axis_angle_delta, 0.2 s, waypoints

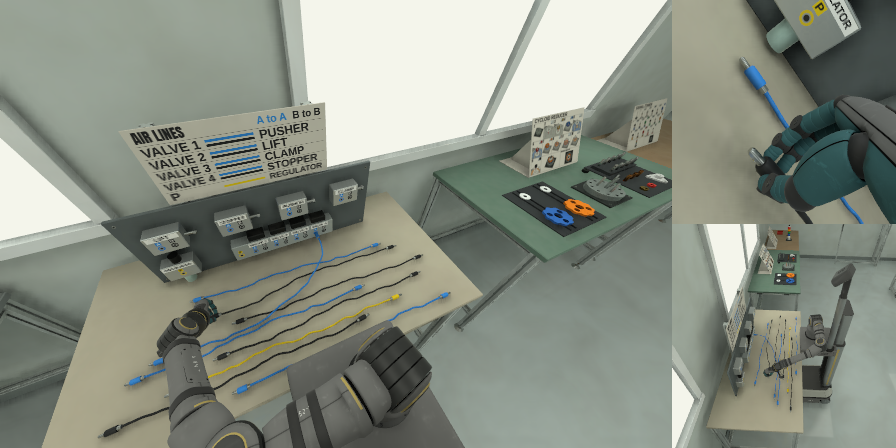R 434 376 38, 9 -13 -99, 100 0 9, 9, tips 12 27 104, 20 49 105, 6 49 105. Base. Camera 13 128 760, 64 -28 -72, -40 -92 0

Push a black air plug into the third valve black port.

position: -3.6 0.2 -1.3; rotation: -0.31 0.12 0.94 1.5; gripper: 0.0; thumb: 0.2 1.8 -0.7; index: -0.2 -0.9 -0.3; middle: -0.1 -0.8 -0.4
base: 0.0 0.0 0.0
